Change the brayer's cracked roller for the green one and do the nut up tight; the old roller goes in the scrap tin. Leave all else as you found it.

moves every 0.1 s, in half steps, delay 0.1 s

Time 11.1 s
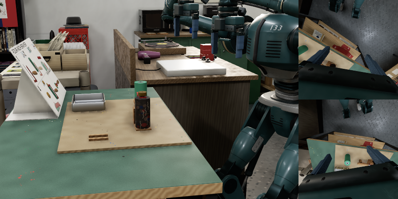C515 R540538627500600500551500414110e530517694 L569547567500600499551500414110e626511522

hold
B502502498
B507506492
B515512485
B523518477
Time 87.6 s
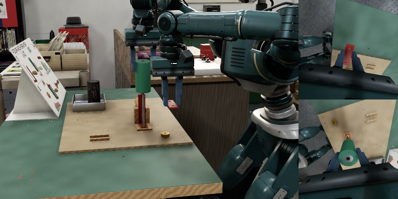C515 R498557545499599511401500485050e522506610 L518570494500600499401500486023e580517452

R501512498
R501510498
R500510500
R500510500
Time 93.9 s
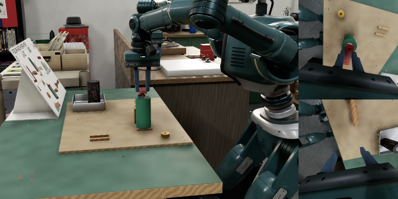C515 R502563608500600500401500485072e529510678 L497574551500600499401500486023e540507491

L502512501
L500512500
L500512500
L500510500
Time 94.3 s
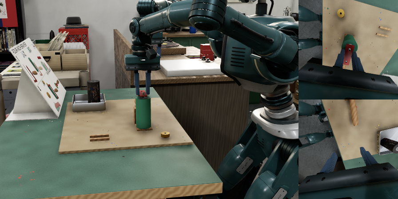C515 R502563608500600500401500485072e529510678 L497577551500600499401500486023e540508491

hold
hold
L500502500500500500523
hold
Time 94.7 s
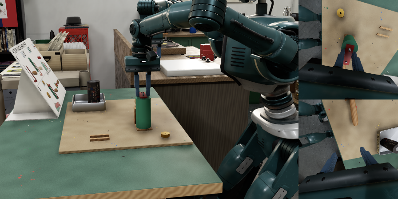C515 R502563608500600500401500485072e529510678 L497578551500600499401499486024e540509491

hold
hold
hold
hold
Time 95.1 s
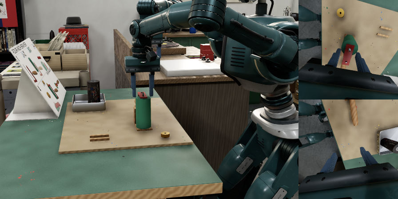C515 R502563608500600500401500485072e529510678 L497578551500600499401500486046e540509491

L500496500
L499482502
L503466495
L519456471
L536458449
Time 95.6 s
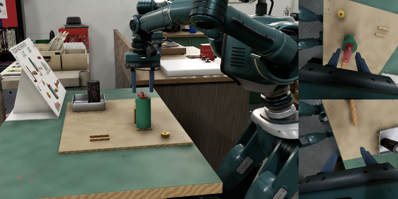C515 R502563608500600500401500485072e529510678 L499572549500600499401499486046e542506489

L548472428
L552496421
L552520421
L546540432e548518440
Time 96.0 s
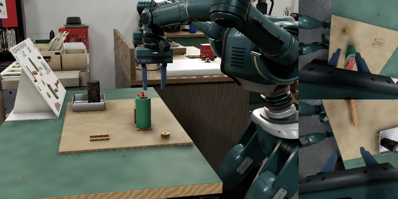C515 R502563608500600500401500485072e529510678 L509570533499600499401499486046e554506473

L532568452e528526459
L520588470e507534476
L511594485
L505584491
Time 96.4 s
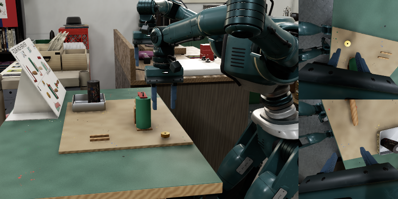C515 R502563608500600500401500486072e529511678 L514587525500600499401499486046e557513467

L502568497
L501546498
L500524500
hold
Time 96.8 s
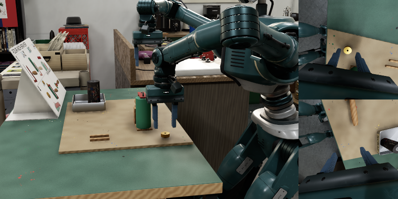C515 R502563608500600500401500485072e529511678 L514597525500600499401499486046e554517467

L500500500
hold
L500504500500500500496
L502520501
L502534501
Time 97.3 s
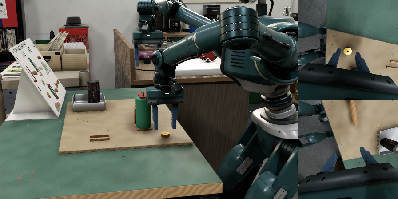C515 R502563608500600500401500485072e529511678 L514599525499600499401499486042e554518467

L502534501
L500522500
L500512500
hold
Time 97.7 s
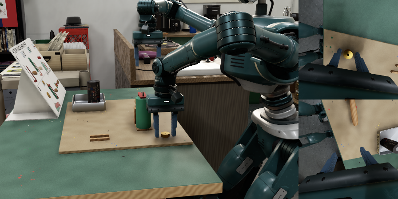C515 R502563608500600500401500485072e529511678 L514604525500600499401499486042e553521467

L500500500
hold
L500498500500500500474
hold
L500500500
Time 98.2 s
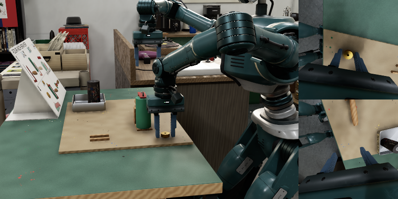C515 R502563608500600500401500485072e529511678 L514604525500600499401499486029e553521467

hold
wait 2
L500498500
L500488500
L499476502
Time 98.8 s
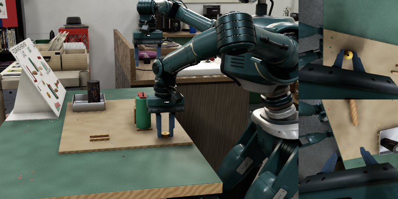C515 R502563608500600500401500485072e529511678 L514604525500600499401499486026e553520467

L501464503
L500450500e512474500
L499428502e516466500
L497412505e520458502
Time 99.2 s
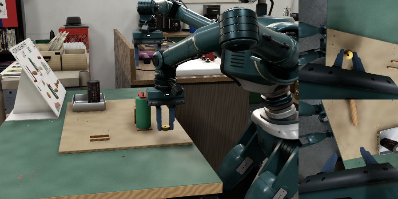C515 R502563608500600500401500485072e529510678 L514595525499600499401499486026e555515467

L492406509
L487408515
R500498500 L479414529
L468430544
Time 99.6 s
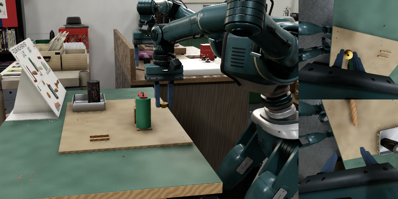C515 R502563608500600500401500485072e529511678 L513578527499600499401499486026e557509468

L454460561
L447488569
L448504567
L458510554
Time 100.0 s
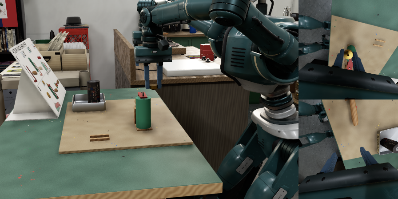C515 R502563608500600500401500485072e529511678 L503568541500600498401500486026e547505483

L473518535
L485520519
hold
L497504501
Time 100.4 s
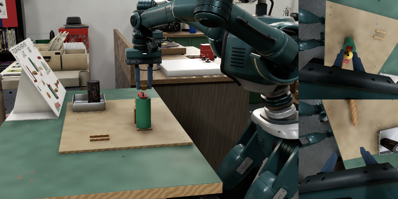C515 R502563608500600500401500485072e529511678 L498571547500600499401500486026e543506488

hold
hold
hold
L500502496
L500504493
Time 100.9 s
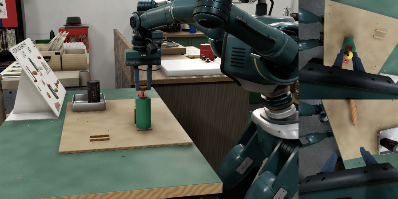C515 R502563608500600500401500485072e529511678 L498572547500600499401500486026e543506488

L500508496
L501510498
L500512500
L500512500
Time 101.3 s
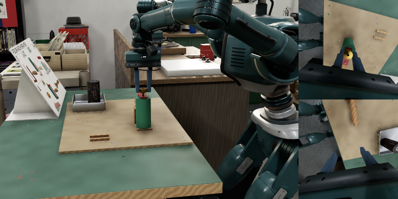C515 R502563608500600500401500485072e529511678 L498574547500600499401500486026e542507487

L500510500
hold
hold
L499502497500544500500
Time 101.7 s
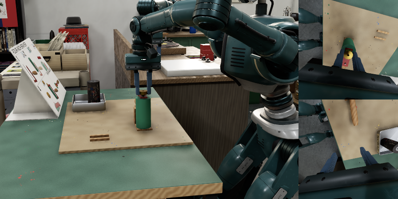C515 R502563608500600500401500485072e529511678 L498575547500600499401500486026e542508488

L501502498500588500500
L501504498500606500500e497514494
L501504498500608500500
L501504498498610499500
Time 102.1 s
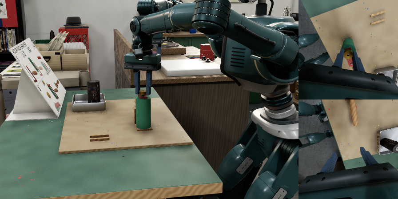C515 R502563608500600500401500485072e529511678 L498575547499600499415500552026e541511486

L501504498498610499500
L501504498501610498500
R500500500 L501504498499610497500
L501504498498610499500
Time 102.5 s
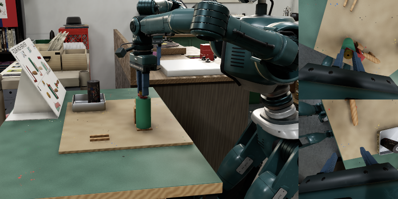C515 R502563608500600500401500485072e529511678 L498575547499600499477501597026e540515485

L502504497498608499500e498512496
L502504497499608497500
L502504497499608497500
L502504497498610499500
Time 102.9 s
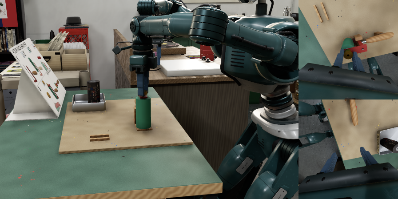C515 R502563608500600500401500485072e529511678 L498575547499600499552501585026e539518484

L502504497498610499500
L502504497498610499500
L502504497498610499500e498508499
L502504497498610499500
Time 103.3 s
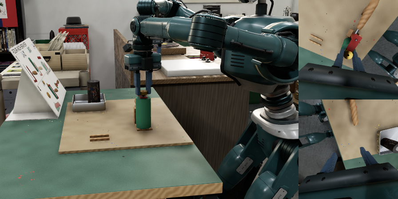C515 R502563608500600500401500485072e529511678 L498575547499600499597501523026e539521484

L501504498498610499500
L499504497498610499500
L500504496498608499500
L500504496498608499500
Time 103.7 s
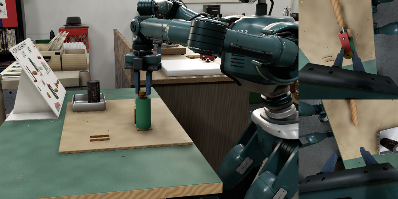C515 R502563608500600500401500485072e529511678 L498575547499600500585501448026e538524483

L500504496498610499500e497508501
L499506497497610498500
L499506497498608499500
L499506497498610499500
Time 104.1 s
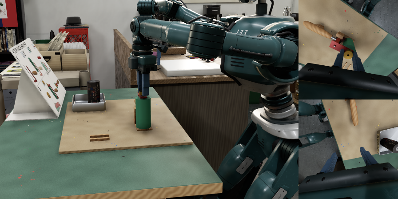C515 R502563608500600500401500485072e529510678 L498575547499600500523500403026e538526483

L499506497498610499500
L501506498498610499500e500504500
L501506498498602499500
L501504498498566499500
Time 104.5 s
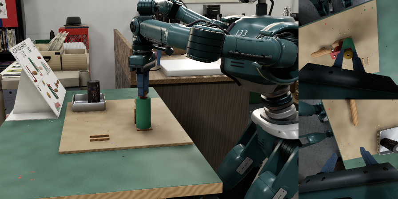C515 R502563608500600500401500486072e529511678 L498575547499600500449499414026e538528483

L499504497498526499500
hold
hold
L500500500500500500500
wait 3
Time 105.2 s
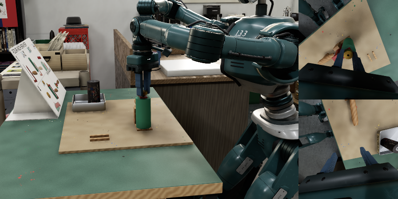C515 R502563608500600500401500485072e529511678 L498575547499600500439499421026e538528483

L500500500500500500514
L500500500500500500510
hold
hold
L500500500500498500500
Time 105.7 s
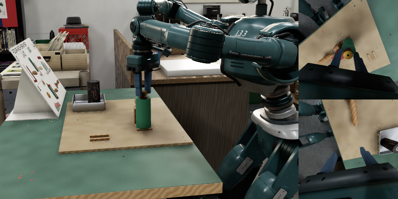C515 R502563608500600500401500485072e529511678 L498575547499600500439499421036e538528483

L500502500498464499500
L500504500498422499500
L500504500499398502500
L500502500499392502500
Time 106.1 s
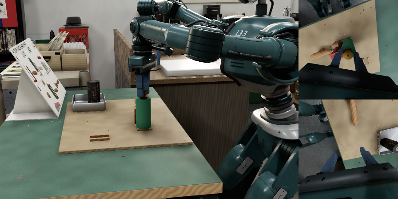C515 R502563608500600500401500485072e529511678 L498576547500600499481499402036e538527483

L499500497500392500500
L500500500500392500500e502488501
L500500500500392500500
L500500500499392502500
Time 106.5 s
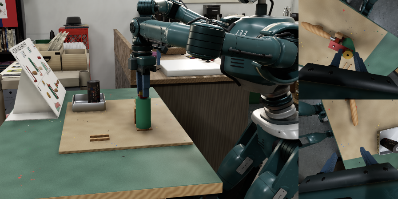C515 R502563608500600500401500485072e529511678 L498576546500600499556499417036e538525484

L500500500499392502500
L500500500502392501500e504484500
L500500500502390501500
L500500500500392500500
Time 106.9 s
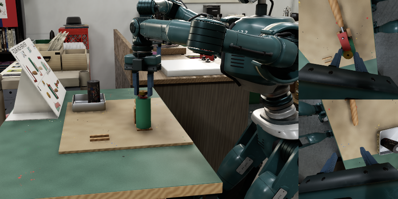C515 R502563608500600500401500486072e529511678 L498576546500600499598500482036e539522484

L500500500500392500500
L500500500499392502500
L500500500499392502500
L500500500500392500500
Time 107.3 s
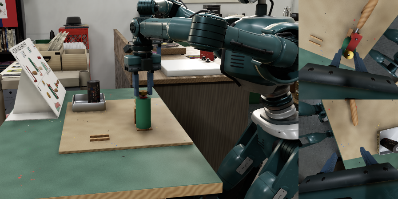C515 R502563608500600500401500485072e529511678 L498576546499600499582501557036e539520484

L500500500500392500500e503484502
L500500500499392502500
L500500500499392502500
L500500500500392500500
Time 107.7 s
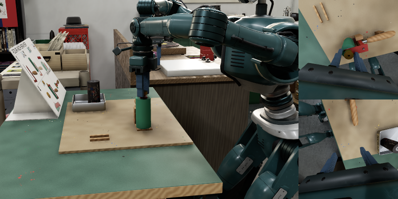C515 R502563608500600500401500485072e529511678 L498576546499600498518502598036e540517485

L500500500500392500500e507478504
L500500500500392500500
L500498500500392500500
L500500500499392502500
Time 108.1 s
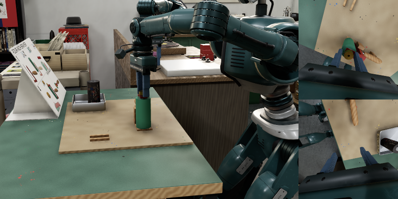C515 R502563608500600500401500485072e529511678 L498576547500600499443501582036e541513486

L500500500499392502500
L500500500500390500500
L500500500500392500500
L500500500500396500500
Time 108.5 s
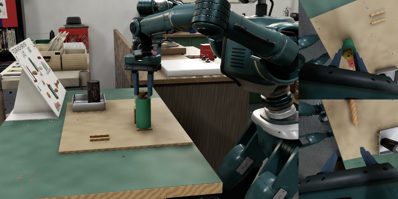C515 R502563608500600500401500485072e529511678 L498576546500600499402500518036e542510487

L500500500500426500500
L500498500500468500500
hold
L501500498500500500500
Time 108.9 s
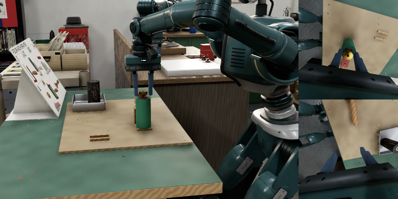C515 R502563608500600500401500485072e529511678 L498576547500600499401500485036e542508488

hold
L500500500500500500476
hold
hold
hold
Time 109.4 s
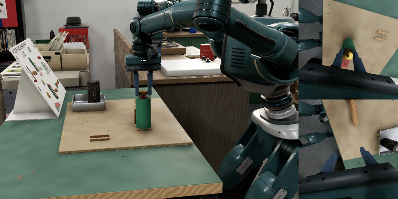C515 R502563608500600500401500485072e529511678 L498576546500600499401500485028e542508488

L500502500500504500500
L500502500500536500500e501500498
L500502500500578500500
L500502500500602500500
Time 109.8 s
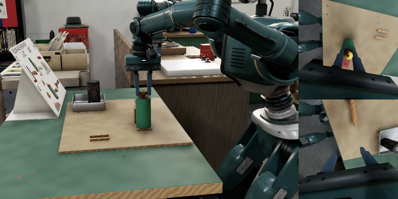C515 R502563608500600500401500485072e529511678 L498576546500600499400500502027e542509487

L500502500500608500500
L500502500500608500500
L503502499501608498500
L503502499501608498500
